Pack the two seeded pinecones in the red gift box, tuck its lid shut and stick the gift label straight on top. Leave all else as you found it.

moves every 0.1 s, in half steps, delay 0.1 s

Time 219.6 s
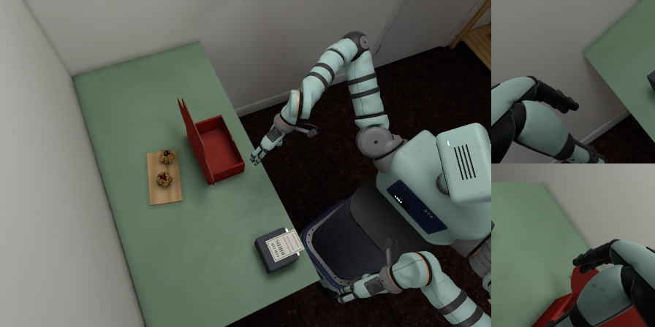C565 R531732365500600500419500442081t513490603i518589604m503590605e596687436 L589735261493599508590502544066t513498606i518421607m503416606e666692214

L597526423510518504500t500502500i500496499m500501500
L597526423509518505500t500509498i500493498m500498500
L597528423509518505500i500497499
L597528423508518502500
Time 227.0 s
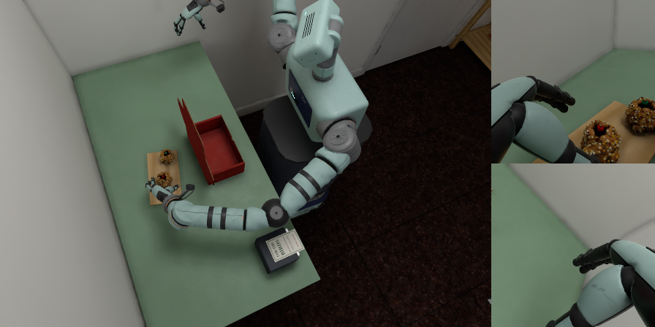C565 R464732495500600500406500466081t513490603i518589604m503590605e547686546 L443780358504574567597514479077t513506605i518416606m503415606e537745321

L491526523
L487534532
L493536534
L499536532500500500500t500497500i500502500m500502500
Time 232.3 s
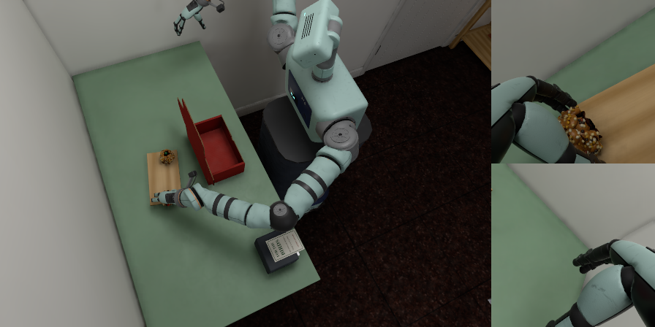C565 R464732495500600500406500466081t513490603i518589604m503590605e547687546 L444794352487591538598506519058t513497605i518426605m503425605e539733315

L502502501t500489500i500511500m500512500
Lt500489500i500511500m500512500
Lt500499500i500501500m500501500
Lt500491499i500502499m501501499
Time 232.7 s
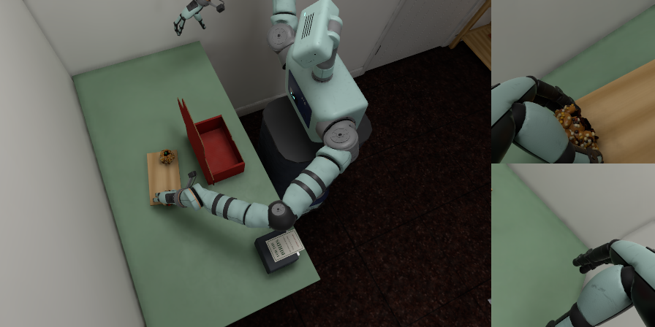C565 R464732495500600500406500466081t513490603i518589604m503590605e547687546 L444795353486591538598507519044t513491605i518435606m503434606e539733315

Lt500484497i499506498m501503498
Lt500483497i499508498m501505498
Lt500483497i499511498m500509498
hold
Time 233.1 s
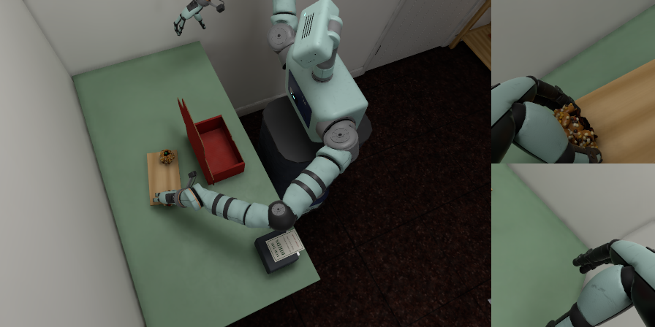C565 R464732495500600500406500466081t513490603i518589604m503590605e547687546 L444795353486591538598506519043t513489604i518435605m503432605e539733315

hold
L504488498
L507480493
L514466481t500483497i500508499m501510498
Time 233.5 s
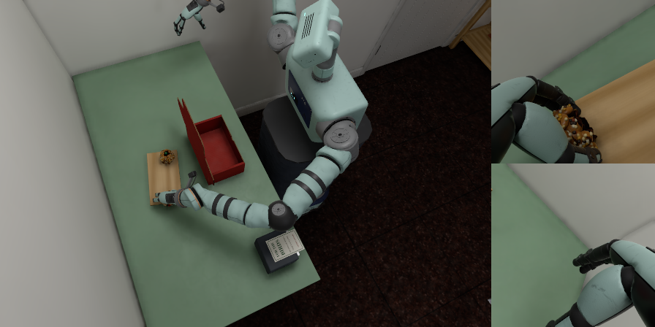C565 R464732495500600500406500466081t513490603i518589604m503590605e547687546 L444794352486591538598507519030t513482604i517442604m503436604e540732314

L524456468502502501500t501492499i500506500m500506500
L542456451502504501500t501494499i500506499m500505500e543468465
L545466453500506500500t499505503i500499502m500500502
L527482475t499504503i500498502m500502502
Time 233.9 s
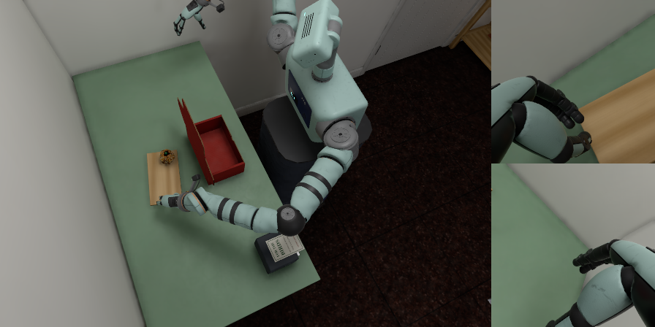C565 R464732495500600500406500466081t513490603i518589604m503590605e547687546 L451786344486591539598507518010t514470602i517449603m503445604e548726308

Lt499507502i500495501m500498501
Lt500495499i500504499m500503499
Lt500499500i501500500m500501500
Lt501494499i500504500m500503500
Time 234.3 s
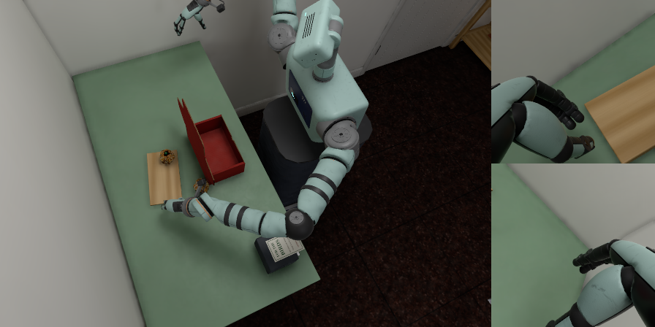C565 R464732495500600500406500466081t513490603i518589604m503590605e547687546 L452785342487591539598507516015t513474604i517447605m503445605e549726307

Lt501490497i500506498m500503499
Lt501487495i499509497m500505498
L503496499t499505502i500497501m500500501
Lt499510503m500499501
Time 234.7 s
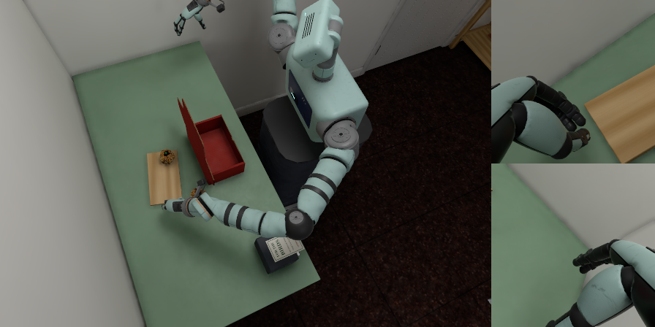C565 R465732495500600500406500466081t513490603i518589604m503590605e547687546 L453785342487591539598507516000t514464601i517454603m503449604e549726307

Lt499510503
Lt500508501i500495501m500496501
L503496499499506502500t500510500i500491500m500491500
L503496499498514503500t500514500i500486500m500486500
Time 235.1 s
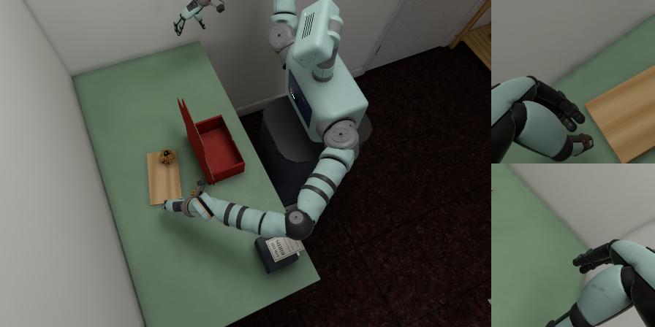C565 R464732495500600500406500466081t513490603i518589604m503590605e547687546 L453785342487591539599507516017t512476604i518446606m503445605e549726307

L502498501496524502500t500517500i500483500m500484500
L502498501496532502500t500519500i500482500m500482500
L504496500496534502500t500519500i500482500m500482500
L506494501497536505500m500487500
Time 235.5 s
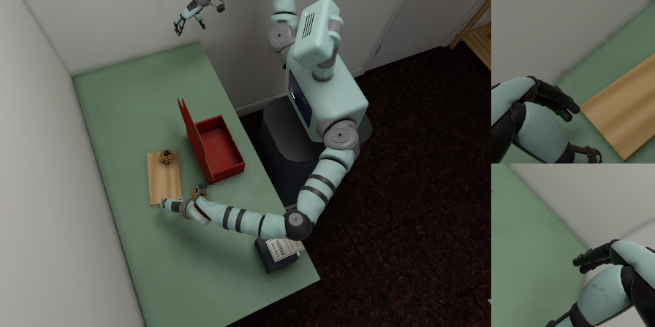C565 R464732495500600500406500466081t513490603i518589604m503590605e547687546 L453785342494592538600509496057t512495605i518425606m503426606e549731308

L511492502497538505500
L514492504495538504500
L516490505495536504500
L518488504496536502500
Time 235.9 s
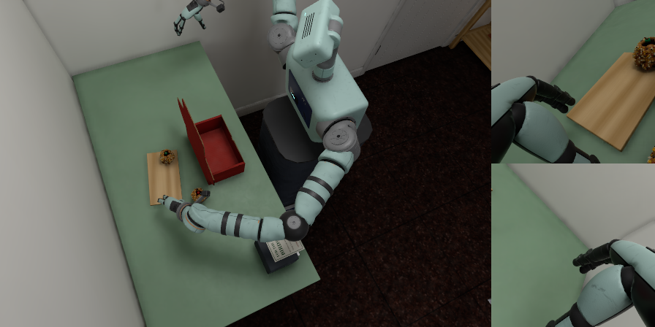C565 R464732495500600500406500466081t513490603i518589604m503590605e547687546 L455784343501593536594511468077t512506605i518416606m503416606e548737309

L523486505496536502500
L526486507495536504500
L530484509495536504500
L534484509496538502500
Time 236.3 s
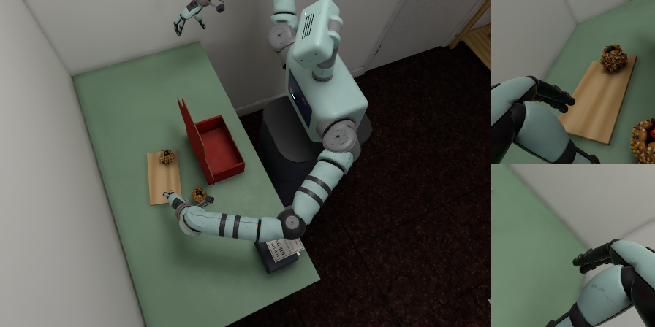C565 R464732495500600500406500466081t513490603i518589604m503590605e547687546 L460781344508595532581512443077t512506605i518416606m503416606e547738310

L537482509496538502500e493490503
L535482508494536501500
L534482509494534501500
L530484509496530502500
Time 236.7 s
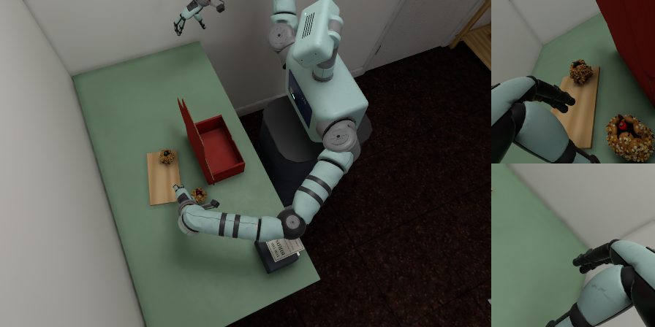C565 R464732495500600500406500466081t513490603i518589604m503590605e547687546 L468778346514596525561511422077t512506605i518416606m503416606e546736310

L522488506497522501500
L515492502499514502500
L509494501500508500500
hold
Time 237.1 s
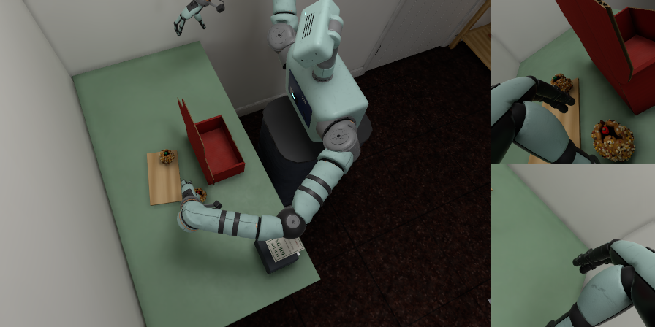C565 R464732495500600500406500466081t513490603i518589604m503590605e547687546 L472776347516597521549511413077t512506605i518416606m503416606e546735310

hold
L503508507
L503518514
L505532519500498500500
